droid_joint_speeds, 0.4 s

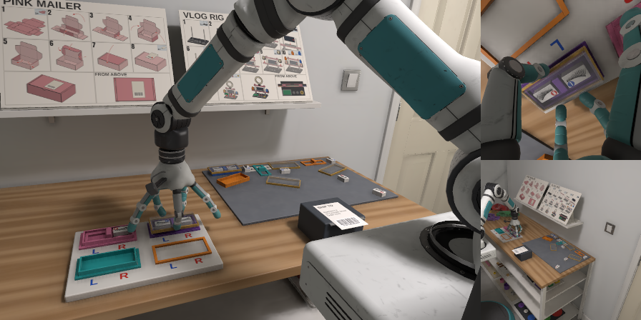R joints -33 42 91 0 47 33, 550 326 46, 0 0 -100, 100 0 0, 60, tips 0 -38 146, 101 -33 138, 22 31 146, -22 31 146, -102 -33 138. Torso joints 701. Base. Camera -149 446 453, 87 -36 -34, -37 -93 4

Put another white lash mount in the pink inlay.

[0.11, -0.20, 0.13, -0.05, -0.01, 0.39, 0.80, 0.000, 0.035, 0.001, 0.015, -0.005, -0.011, -0.020, -0.030, 0.003, 0.021, -0.028, 0.001, -0.015, -0.005, -0.012, 0.000, 0.000, 0.000, 0.000]
